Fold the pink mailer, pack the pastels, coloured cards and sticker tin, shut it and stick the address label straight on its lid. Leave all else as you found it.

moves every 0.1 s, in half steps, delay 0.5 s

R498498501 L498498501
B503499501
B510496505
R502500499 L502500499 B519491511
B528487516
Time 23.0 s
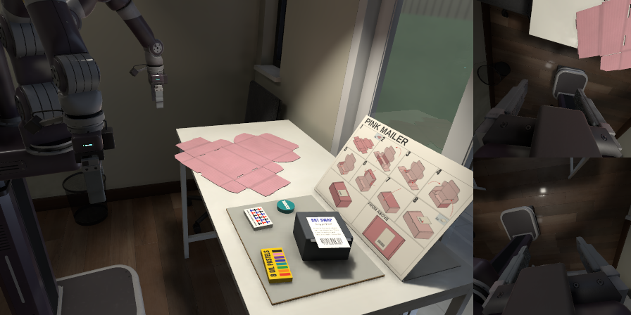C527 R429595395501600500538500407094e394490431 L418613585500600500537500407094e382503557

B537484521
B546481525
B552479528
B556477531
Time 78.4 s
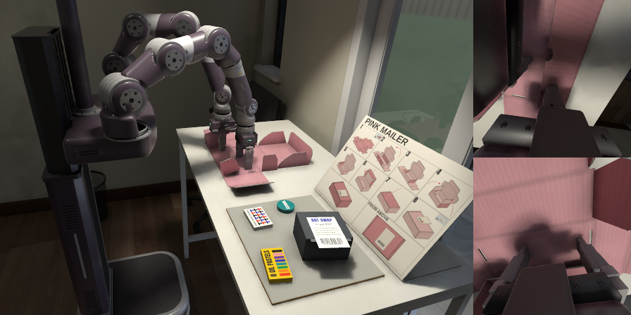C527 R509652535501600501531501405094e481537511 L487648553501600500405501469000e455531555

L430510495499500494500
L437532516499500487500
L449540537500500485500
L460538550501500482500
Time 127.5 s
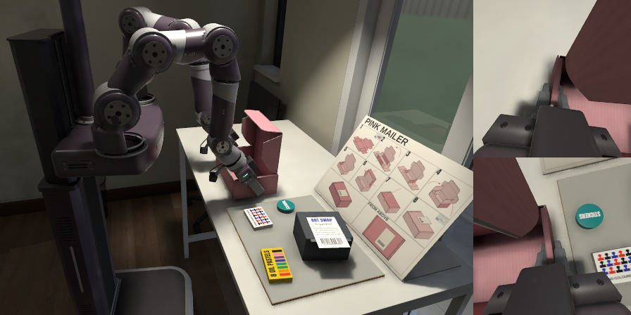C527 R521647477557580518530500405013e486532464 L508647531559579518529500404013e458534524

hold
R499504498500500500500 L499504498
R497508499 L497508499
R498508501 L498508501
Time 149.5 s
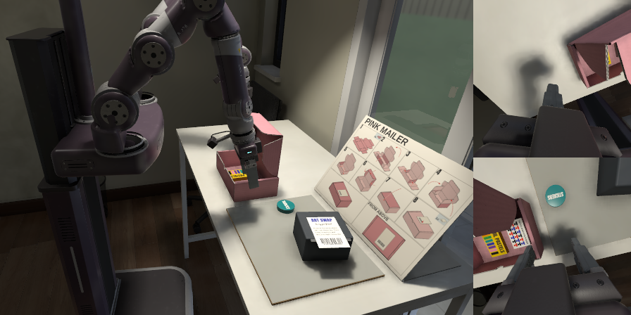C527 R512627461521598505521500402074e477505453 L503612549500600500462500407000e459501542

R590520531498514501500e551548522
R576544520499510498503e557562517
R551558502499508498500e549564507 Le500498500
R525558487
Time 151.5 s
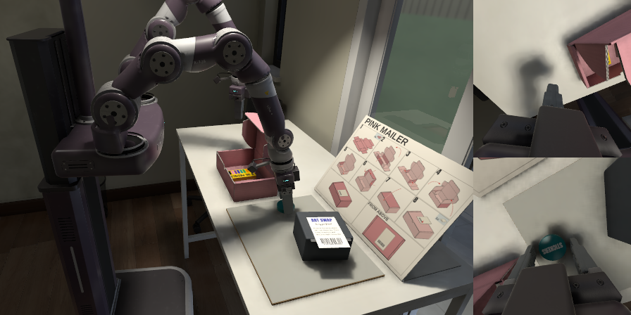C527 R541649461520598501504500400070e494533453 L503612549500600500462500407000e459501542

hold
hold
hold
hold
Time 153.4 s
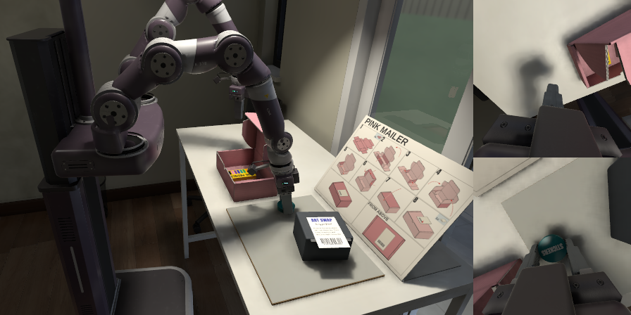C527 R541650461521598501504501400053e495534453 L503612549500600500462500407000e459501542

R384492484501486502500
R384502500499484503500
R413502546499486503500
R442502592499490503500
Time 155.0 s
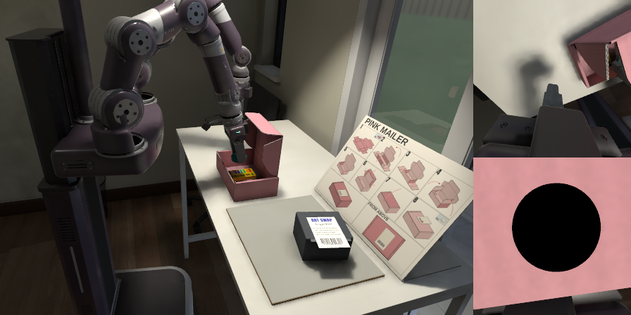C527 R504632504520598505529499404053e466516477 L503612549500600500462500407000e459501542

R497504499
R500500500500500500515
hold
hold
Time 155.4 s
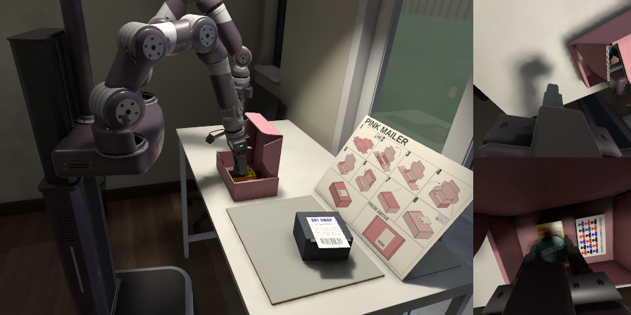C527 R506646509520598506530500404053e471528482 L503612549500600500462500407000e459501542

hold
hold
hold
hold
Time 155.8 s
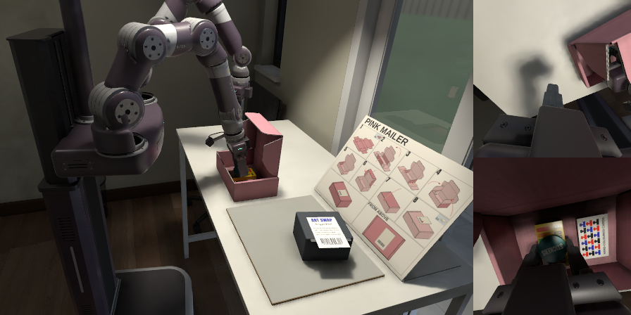C527 R506647509520598506530500405056e471530483 L503612549500600500462500407000e459501542

hold
R498500496
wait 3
R489462494506496504500 L512492497500512500500
R479428487509488507489 L526484495500524500500
R472416466508470499500 L538478492500532500500
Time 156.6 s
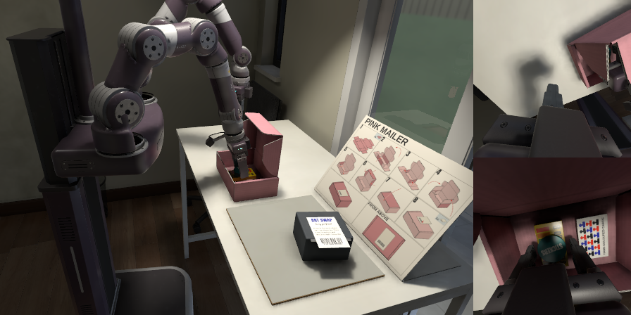C527 R506648509520598506530500404068e471530483 L503612549500600500462500407000e459501542

R468424446503452488486 L543476493501538497500
R478446440492442482500 L544476490501540497500
R493470438483440481488 L544478486502540499500
R502488438475438487500 L543484479502540499500
R507496440470436496488 L543488473499538498500
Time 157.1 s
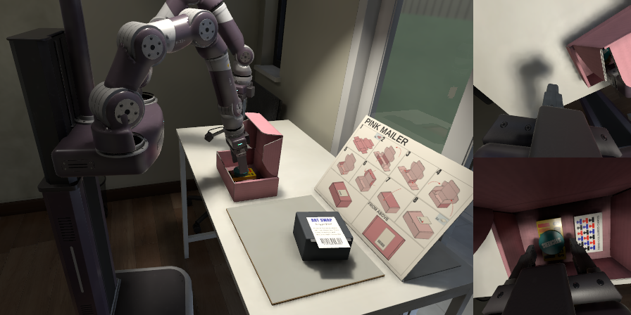C527 R504640508517598510533504406059e471522480 L506610549500600500454500411000e460502542

R507500445472438506500 L539490468499536498500
R506500447474440516489 L532492462501534497500
R503500455484448518500 L522494465501526497500
R501502467498458516500 L511496469500516500500
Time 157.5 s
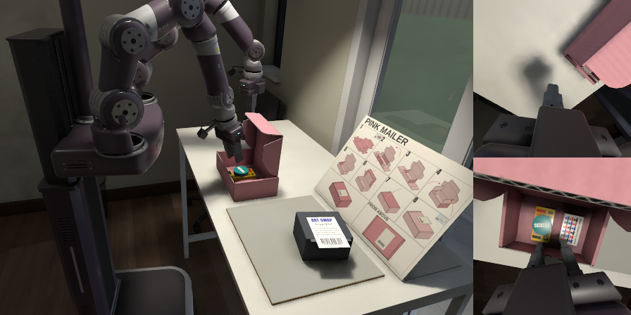C527 R500628496523596515567495426033e462511468 L516606547500600501430501428000e463504540

R500500474507466512500 L504496474500510500500
R499500478512470512500e510512463 L505498476499508498500e504504494
R500498480512470512500e508516464 L505498476499508498500
R501500478514470512497e513516464 L505498476500510500500e501504493
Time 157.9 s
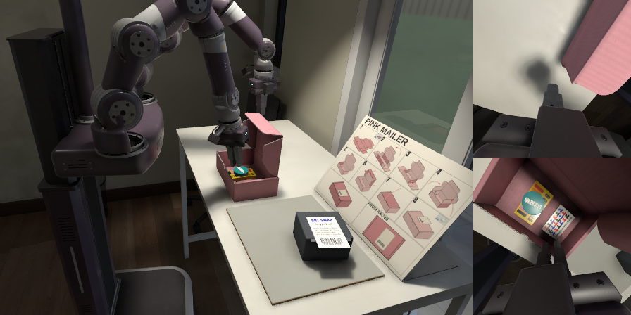C527 R502628484516599506593487466010e470507467 L524604540501600501413502450000e466507537

R505508476526470510500 L505498476500510500500
R508516477541470509492 L506498473500510500500
R512516477549470503500 L505500472500510500500
R511516476548472501500 L506498473500508500500
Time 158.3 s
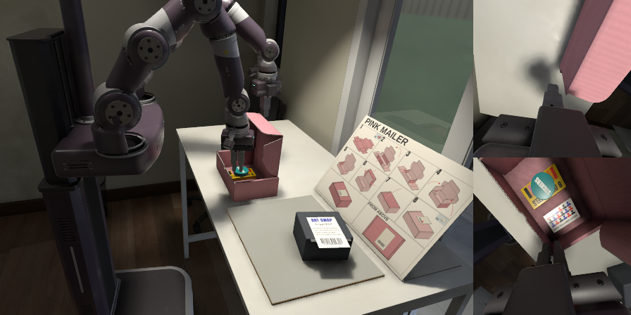C527 R503628478503599511600497493010e475508460 L527603534502600501409502459000e468508534

R506516484531482502500 L503498481499506498500
R500516496
R496514502
R496510502499500498500
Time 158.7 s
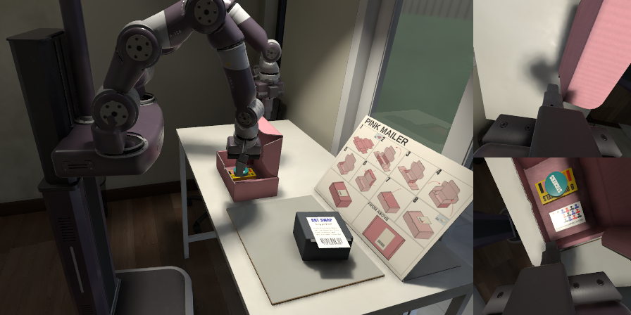C527 R504630473491595530599505516000e479513450 L528603529502600501406502466000e469509532

R498506501
L498498501
hold
hold
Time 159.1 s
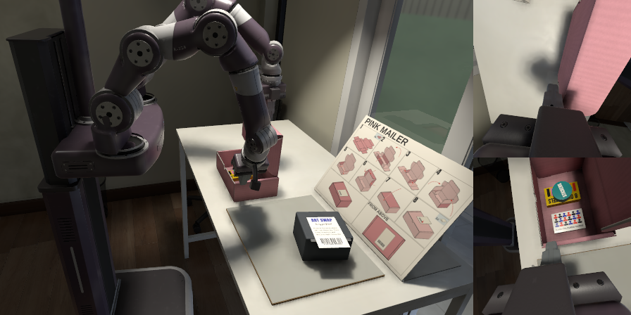C527 R506634470484585550596501529000e486522440 L529603524502600501404503471000e469509530

hold
hold
hold
R497498503
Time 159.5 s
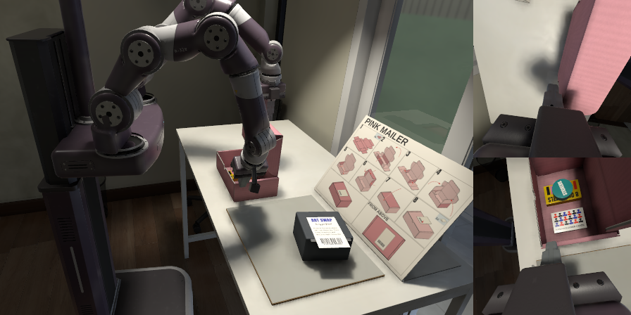C527 R506636470485586549596500529000e487523440 L529603525503600501404503471000e469509530

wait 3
R499504498 L488498477499500503500
R498508496 L480498454498502505500
L486498447
L495502448
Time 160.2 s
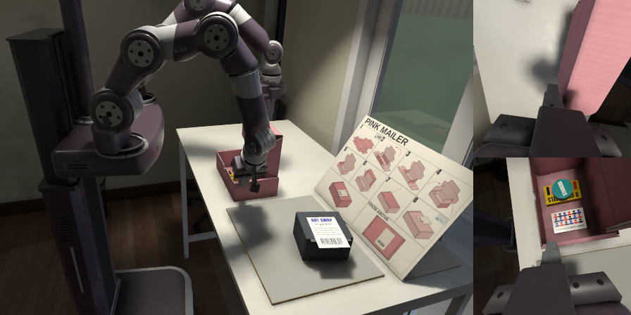C527 R506636470485586549596500529000e487523441 L529603525503600501404503471000e469509530

R497508499 L492514451
L484526457
L472532466
L465532478
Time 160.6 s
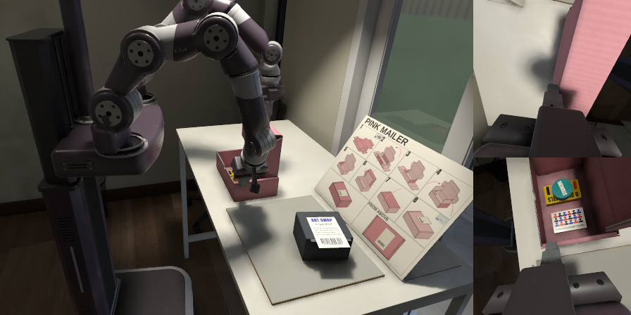C527 R506636470485585550596500529000e487523440 L526603519500600500404500471000e469509528

L461534486
L467538490
L475544493
L483548496
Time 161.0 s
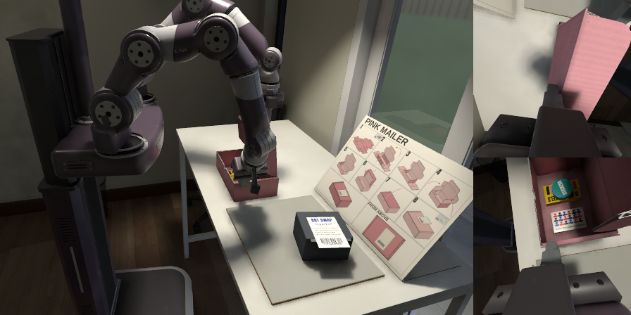C527 R506636470485585550596500529000e487524440 L524607509500600500404500471000e469510522

L494546501
L501542502
L503532503
R495502498497500499500 L503522503
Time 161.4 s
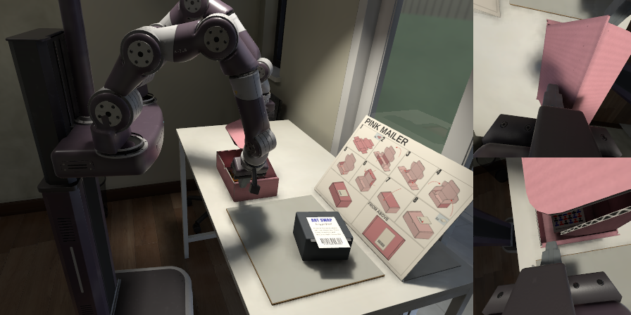C527 R506636470485585550596500529000e487524440 L517615506500600500404500471000e468510520

R483490486486496493500 L503512503
R470476476477490488500
R462474483478490485500
R456486495483492486500
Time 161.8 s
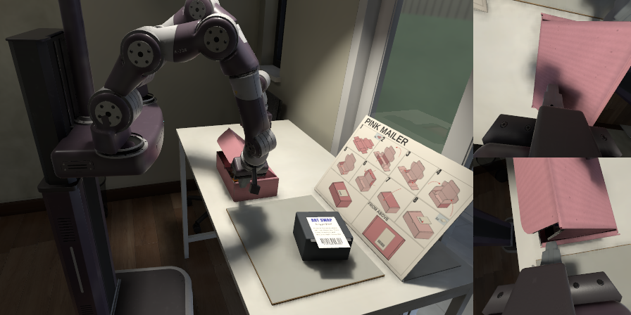C527 R506636470485585550596500529000e487524440 L516624505500600500404500471000e472515518

R455494502486494487500
R457496506486494487500
R463498516485496485500e448488527 Le502500499
R469498529487498484500e442494532 Le501500497
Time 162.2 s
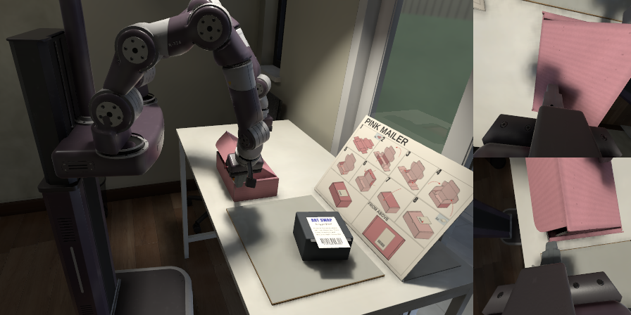C527 R502633466488591540594497533000e483519441 L517626505500600500404500471000e473517518

R474498535489498485500e444496531 Le503502501
R475498539488500483500e449498533
R474500557485508480500e449498548 Le500504500
R472500573483514481500
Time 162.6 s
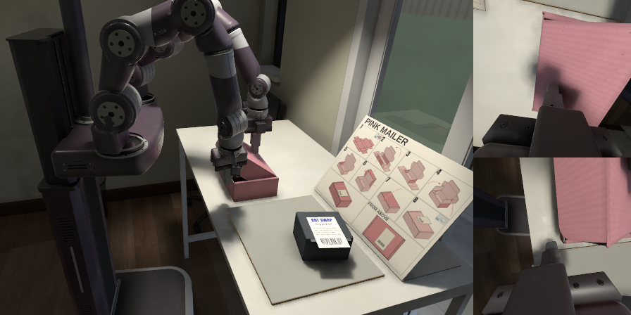C527 R493632466497596529592491538000e473512445 L517626506500600500404500471000e473517518

R481500573486518482500
R491502565491520484500
R497502538496514491500
hold
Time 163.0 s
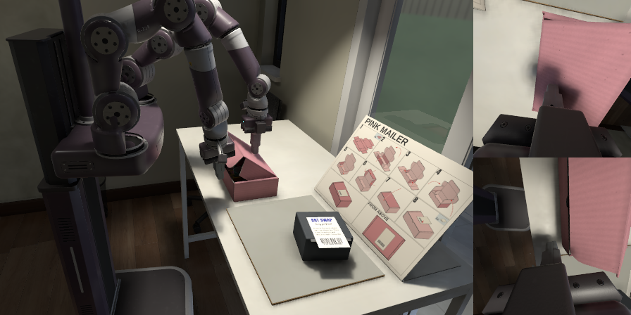C527 R488633474510598520591483539000e461511452 L517626506500600500404500471000e473517518

R499498503502500499500
hold
hold
R510502509
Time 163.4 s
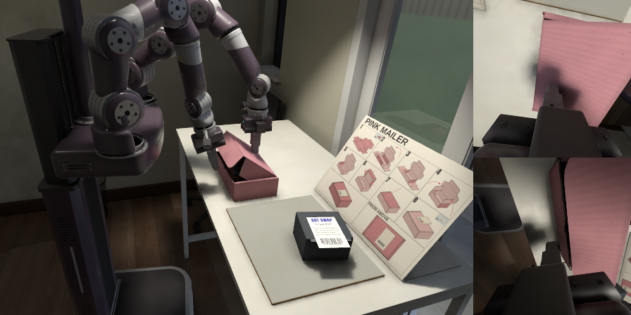C527 R484633488524597507592475529000e455511467 L517626506500600500404500471000e473517518

R521504517 L496502502
R529502518 L494504502
R534498514 L494504501
R531496511 L494506501
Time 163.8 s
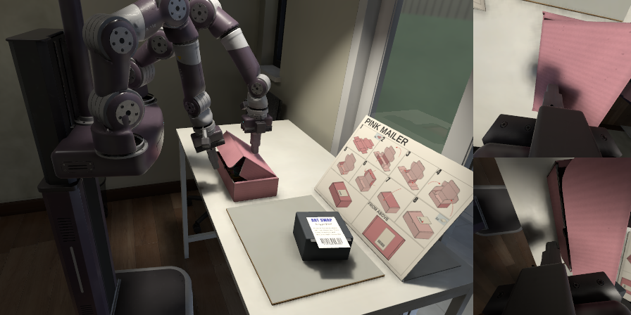C527 R484633489525597508593474528000e454512469 L517626506500600500404500471000e473517518

R523496508
R513496505 L488516498
L488518498
R498496501 L486526497
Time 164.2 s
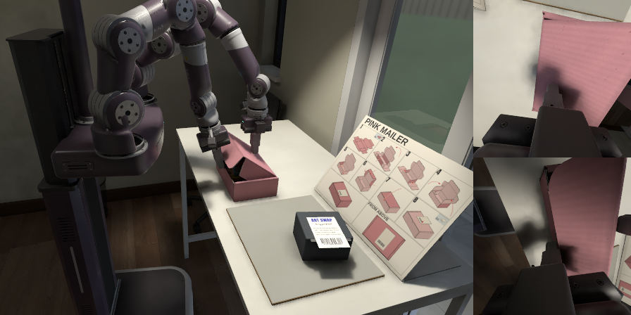C527 R489634492524597507593475528000e458513472 L517626506501600500404501471000e473517518

R495494498 L486530497
R490494498 L488528498
R485496496 L493520499
R476494484 L496518500
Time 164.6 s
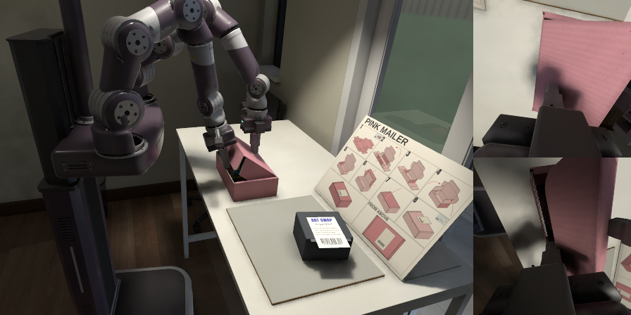C527 R493634493524597507593475528000e463513474 L517627506501600500404501471000e473517518

R469490468 L496516500
R478482444 L497516499
R495474428 L497516499
R514468416 L498514501
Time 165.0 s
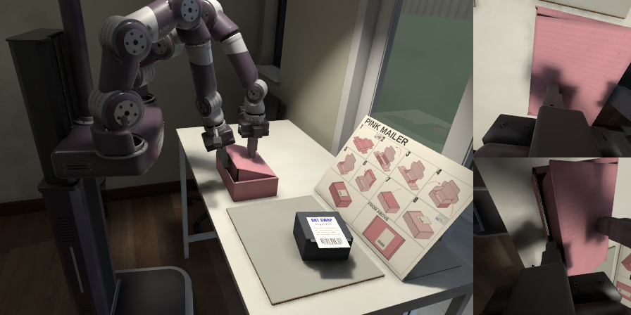C527 R492634493524597508593474528000e462513473 L515631505500600500404500471000e474518517

R526466415 L498510501
R518478446
R507492480
hold
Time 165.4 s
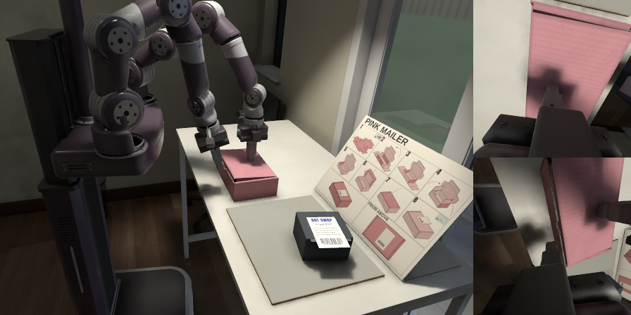C527 R488631484525597508592474528000e456510466 L514635505500600500404500471000e475520517

hold
R498500501
hold
hold
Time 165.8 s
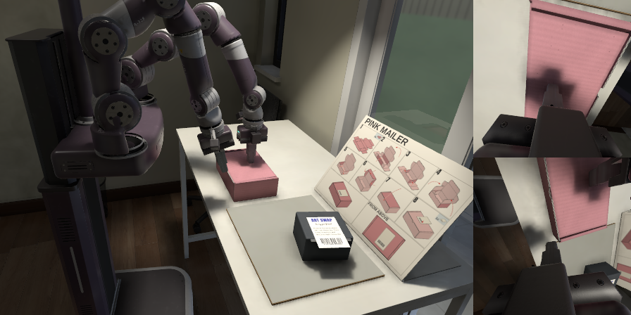C527 R492625471525597509592474528000e455505455 L514636505500600500404500471000e476521517

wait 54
R504492463502520504510 L498494501
R510486426504542509500 L498482501
R512486416503548512500 L500474500
R511488419502546510500 L499472498
R509490424502544510500 L500474500
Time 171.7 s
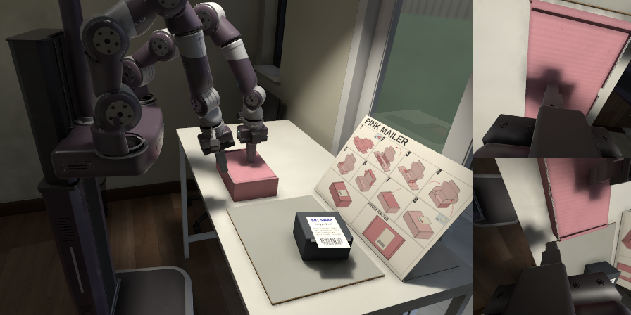C527 R492625470525597508593474528000e456505455 L514636505500600500404500471000e476521516

R505492446499532507500 L498482501
R499500477497514503500 L498492501
hold
hold
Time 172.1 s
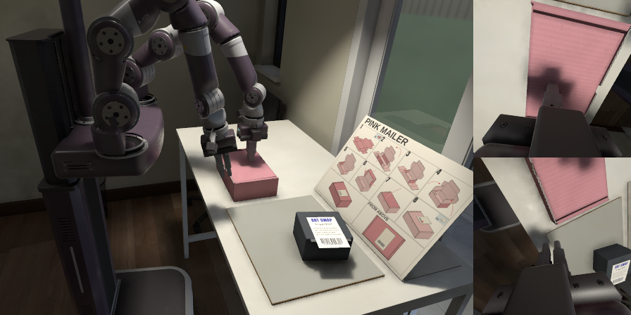C527 R494623458521598505598479505010e460501450 L514633505500600500404500471000e475519517

hold
hold
R497498499
R498498496500502500505 L498498501
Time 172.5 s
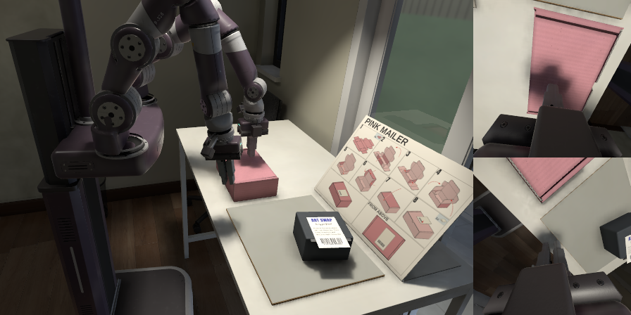C527 R496621447516599502597485482010e466498444 L514629505500600500404500471000e473517517

R501496478502514504500 L498490501
R504492453501528506500e504496470 L498482501
R508488438501536506500e491498465 L498480501
R507488430500540511506e483504461 L496480502
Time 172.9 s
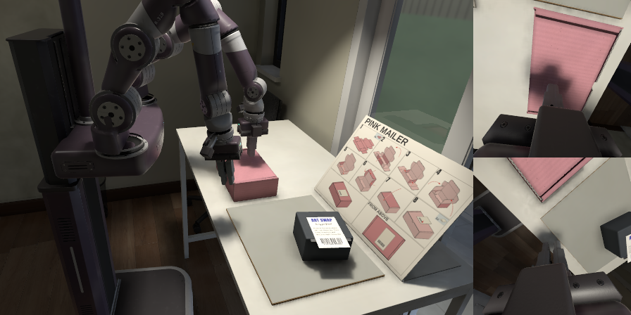C527 R495621447516599501597484482010e467498444 L514629505500600500404500471000e473517517

R508480397500558515500e486500447 L496470502
R511478380500568515503e498502440 L498462501
R511482395502562514500e504508448 L500466500
R510484417501550513500 L500474500
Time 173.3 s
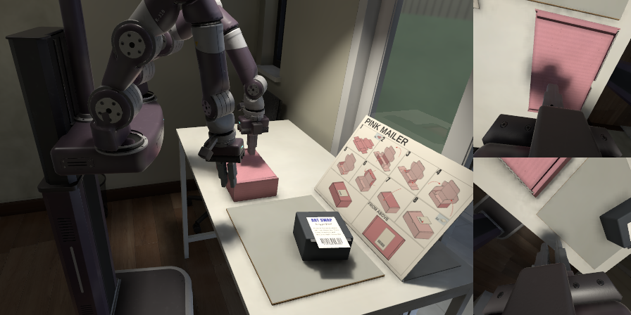C527 R497620441515599501595487470015e469497441 L514627505500600500404500471000e473515517

R504490455499528507500 L498486501
R500494485 L497494503
hold
R497498503
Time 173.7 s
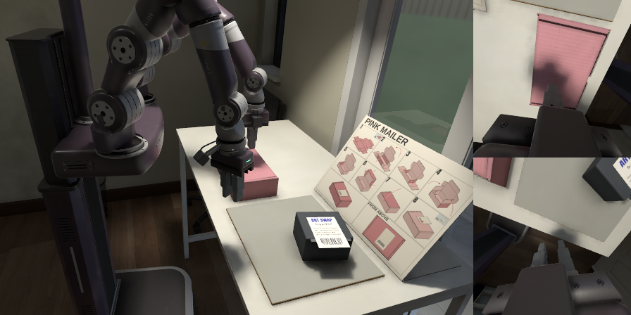C527 R499617421505600500575497434024e466498431 L514620505500600500404500471000e470512518

hold
hold
B500499497
B500496488
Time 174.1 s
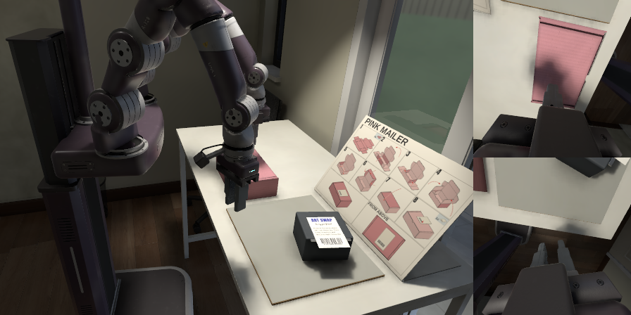C527 R501615412500600500563500422024e466499425 L514618505500600500404500471000e468511519

B499491474
B499487460
B499483448
B498480439
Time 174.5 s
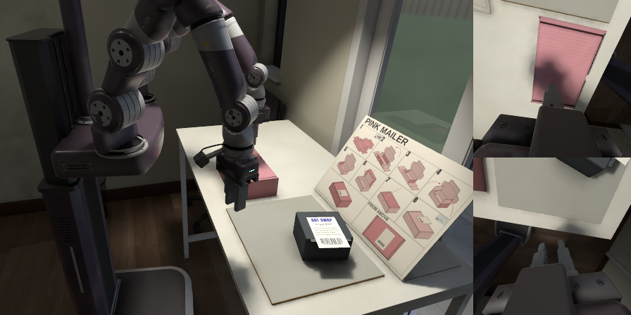C527 R501615412500600500563500422024e466499425 L514618505500600500404500471000e468511519

B497478431
B497477428
B498476428
B498477431
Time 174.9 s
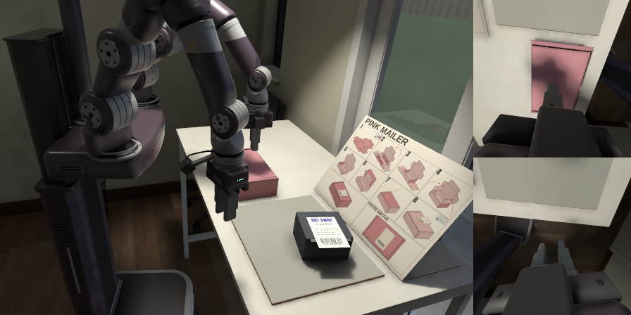C527 R494615400500600500555500417024e462499417 L516618491500600500402500480000e470511511

B498480437
B498483446
B499486458
B499490471
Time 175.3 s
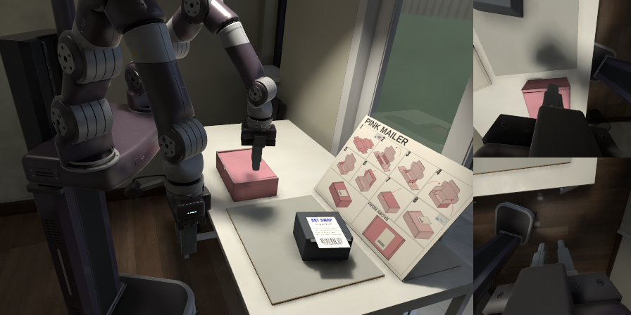C527 R474615373500600500537500407024e447499398 L514618457500600500400500501000e474510488

B499495486
hold
hold
hold
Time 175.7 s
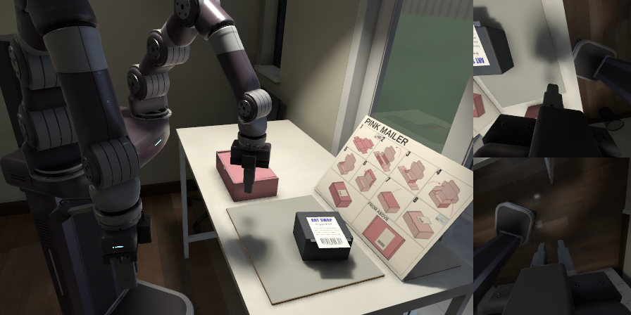C527 R453616354500600500519500402024e430499382 L508618429500600500402500519000e474511465

hold
hold
hold
hold
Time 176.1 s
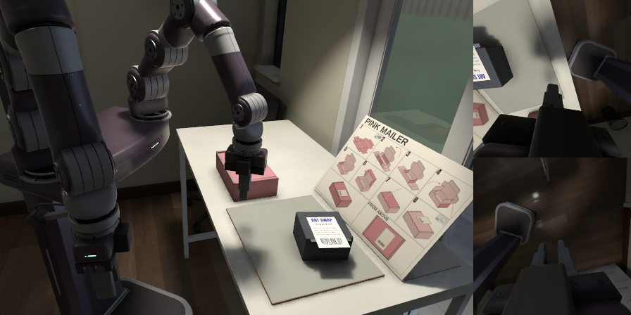C527 R448615350500600500516500401024e424499378 L505618424500600500403500523000e472511459

L511498480488482497500
L524496455475462493500
L534496437467450490500
L542494430462442488510
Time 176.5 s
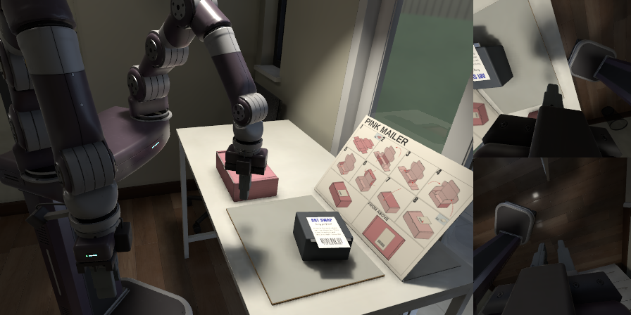C527 R448615350500600500516500401024e424499378 L505618424500600500403500523000e472511459

L545492426460438487506
L545490428458438488503
L547488432457438490500
L550484439457440492504
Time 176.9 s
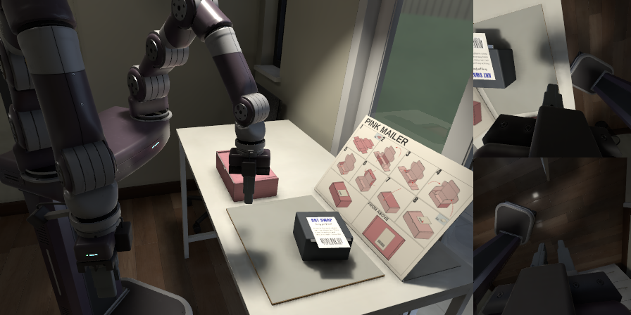C527 R448615350500600500516500401024e424499378 L509618417504599489400505504000e473511459

L552484443456440493500
L551482447454440494504
L550482455452440495500
L550482459452442495503
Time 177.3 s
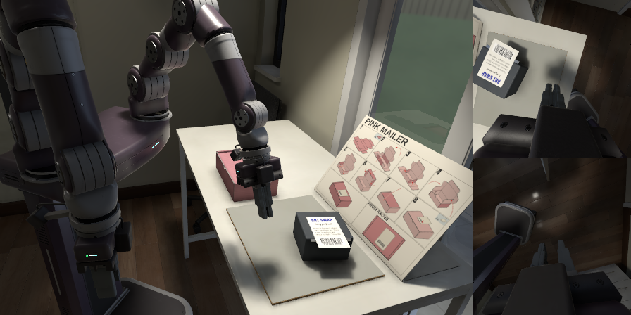C527 R448615350500600500516500401024e424499378 L519617401523592467410507458003e473513456

L548484469452444495500
L544486477450442495503
L539488485447444494500
L535490491447446494503
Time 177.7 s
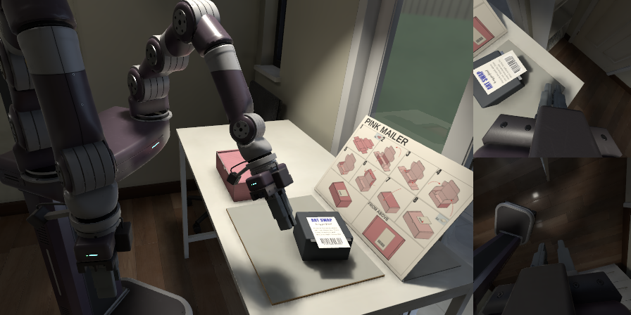C527 R448615350500600500516500401024e424499378 L530614389544577454438490423007e474518452

L530492498449446492500
L525496507446446491504
L517500514445448489500
L509504520446450486504
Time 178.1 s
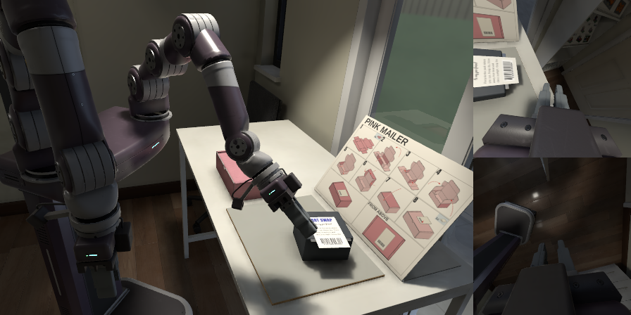C527 R448615350500600500516500401024e424499378 L541611383566559454474460412012e475524447

Re504502498 L499508529445452482500e483566470
L489510535444452481504e479568472
Re502502499 L478512544445454478500e477572471
L467516549448456475503
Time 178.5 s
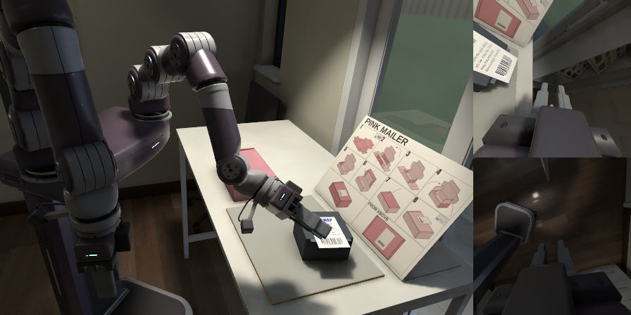C527 R448615350500600500516500401024e424499379 L547611383585539465504429430019e474533440

L461520545454464474500
L464524537466472477500
L478516525481484486500
hold
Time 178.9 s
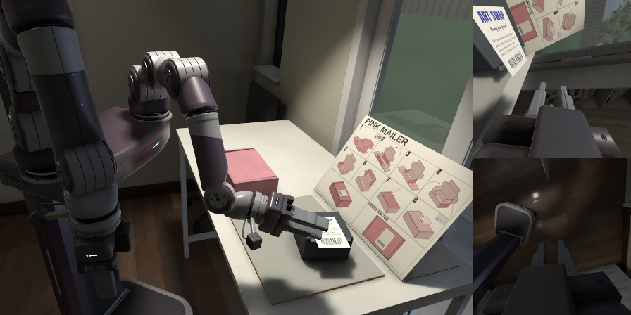C527 R448616350500600500516500401024e424499379 L547613389597518486513406467027e470546434

hold
hold
hold
L504518500
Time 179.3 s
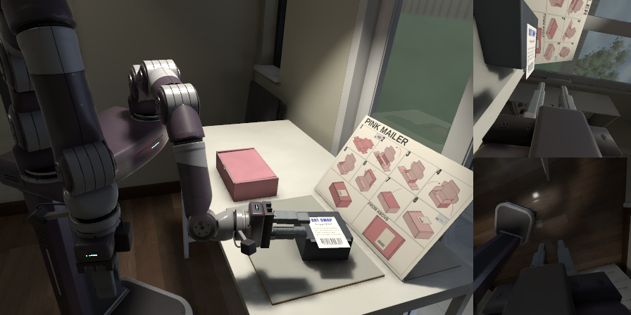C527 R448615350500600500516500401024e424499378 L540618397600502507502400498030e466560429

L510538498499502498500
L517552499500504500500
L523556499500504500500
L532544499500504500500
L543528503
